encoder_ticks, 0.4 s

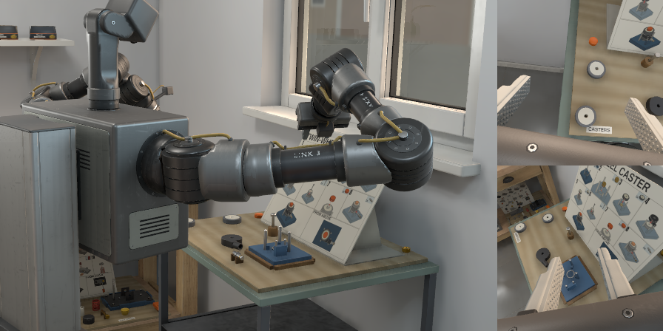R joints 98 56 -54 130 -69 4 -61, 499 -181 353, 53 64 -56, 80 -60 6, 41. L joints 85 68 -53 125 -83 -7 -56, 532 366 242, 62 -24 -74, -36 -93 0, 110. Torso joints 751. Base. Camera -767 -1285 631, 68 71 -21, 73 -69 2
3162,2681,1431,3530,1261,2091,1356,41,3016,2821,1449,3468,1099,1970,1408,110,751,0,0,2048

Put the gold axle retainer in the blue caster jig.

3048,2711,1357,3454,1312,2007,1224,41,3016,2821,1448,3467,1100,1970,1407,110,751,0,0,2048
